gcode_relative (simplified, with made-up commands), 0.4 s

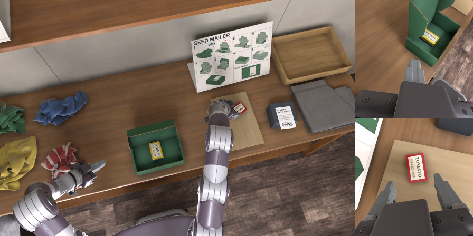R 573 -481 107, 25 -54 -80, -91 -41 -1, 75. L 425 158 200, 40 -67 -62, -86 -51 1, 0. Base. Camera 95 -93 1390, 36 -9 -93, -24 -97 0

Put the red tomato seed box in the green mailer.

T1 G91 G1 X3.6 Y-21.0 Z-32.7
T2 G91 G1 X0.5 Y-0.2 Z-0.2
